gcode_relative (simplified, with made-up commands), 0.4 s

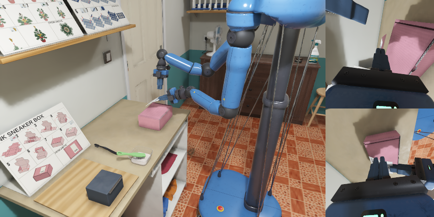R 603 -69 217, 3 20 -98, -100 2 -2, 6. L 563 10 173, 94 -2 -34, -34 1 -94, 0. Base. Camera -20 1266 807, 37 -81 -46, -92 -40 -3

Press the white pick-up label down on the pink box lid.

T1 G91 G1 X3.0 Y7.1 Z-6.3 A0.0 B-0.5 C0.0 S7.8
T2 G91 G1 X-8.1 Y-1.7 Z-21.6 A0.0 B0.0 C0.0 S0.2
